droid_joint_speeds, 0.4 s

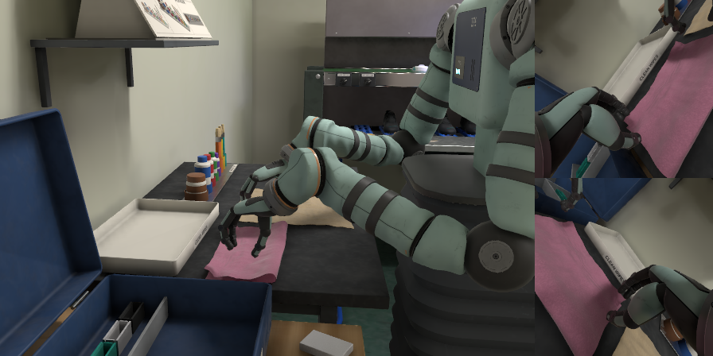R joints 15 18 -33 107 24 -74 47, 454 -81 60, 18 6 -98, 93 30 19, 32, tips 13 17 104, 18 62 105, 3 62 105. L joints 9 18 -23 110 29 -73 34, 452 134 61, 19 -6 -98, -93 30 -19, 32, tips 13 -17 104, 17 -61 105, 4 -61 105. Torso joints 363. Base. Camera 311 948 413, 12 -96 -26, -99 -12 0

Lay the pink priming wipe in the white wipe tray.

[-0.11, -0.13, 0.02, 0.19, 0.32, -0.71, 0.13, 0.60, 0.000, 0.000, 0.000, 0.000, 0.000, 0.000, 0.000, 0.000, 0.000, -0.10, -0.09, 0.00, 0.21, 0.27, -0.72, 0.21, 0.60, 0.000, 0.000, 0.000, 0.000, 0.000, 0.000, 0.000, 0.000, 0.000, 0.000, 0.000, 0.000, 0.000]
